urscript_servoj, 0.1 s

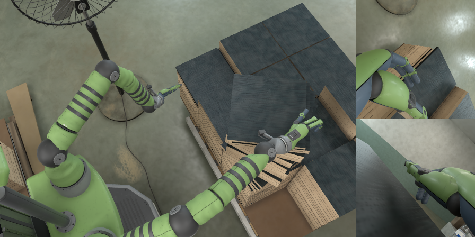R joints -1 58 15 48 91 -17 -128, 996 -178 1095, 56 -7 -82, 82 14 55, 0, tips 73 112 91, 22 80 122, 5 84 130. L joints 22 63 -4 102 22 -44 118, 713 472 686, 97 16 -20, 25 -44 86, 72, tips 15 2 144, 23 -84 144, 6 -84 144. Torso joints 449. Camera 410 -478 2505, 11 39 -91, 90 -44 -8
servoj([-0.0238, 1.0069, 0.2540, 0.8461, 1.5805, -0.3038, -2.2267]) # right
rq_move(255) # right
set_thumb([0.073, 0.112, 0.091]) # right
set_index([0.022, 0.080, 0.122]) # right
set_middle([0.005, 0.084, 0.130]) # right
servoj([0.3917, 1.0921, -0.0699, 1.7732, 0.3829, -0.7624, 2.0609]) # left
rq_move(100) # left
set_thumb([0.015, 0.002, 0.144]) # left
set_index([0.023, -0.084, 0.144]) # left
set_middle([0.006, -0.084, 0.144]) # left
set_torso([0.449])

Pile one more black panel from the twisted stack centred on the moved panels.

servoj([-0.0851, 0.9493, 0.1447, 0.9753, 1.3926, -0.2891, -1.9327]) # right
servoj([0.2566, 0.9589, -0.0782, 1.9458, 0.5762, -0.8403, 1.9912]) # left
rq_move(101) # left
set_thumb([0.015, 0.003, 0.144]) # left
set_middle([0.006, -0.085, 0.144]) # left
